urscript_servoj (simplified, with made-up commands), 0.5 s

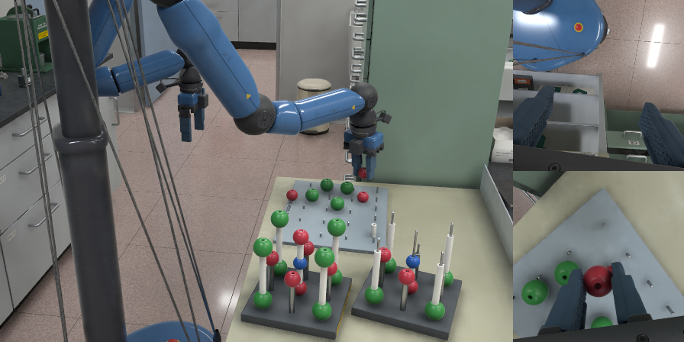R joints -13 26 69 3 -86 161, 607 -78 88, 14 9 -99, 54 -84 0, 30. L joints 0 -39 144 0 -105 -33, 196 216 148, 0 0 -100, 54 84 0, 94. Torso joints 785. Base. Camera -114 -1432 761, 27 87 -41, 96 -29 0
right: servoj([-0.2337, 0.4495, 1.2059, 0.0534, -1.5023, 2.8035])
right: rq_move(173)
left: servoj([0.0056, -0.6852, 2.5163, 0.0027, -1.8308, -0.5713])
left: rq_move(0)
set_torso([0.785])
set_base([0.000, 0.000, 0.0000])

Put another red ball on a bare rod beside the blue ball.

right: servoj([-0.0102, 0.3455, 1.4625, 0.0805, -1.6675, 2.6335])
right: rq_move(189)
left: servoj([0.0028, -0.6853, 2.5165, 0.0020, -1.8307, -0.5685])
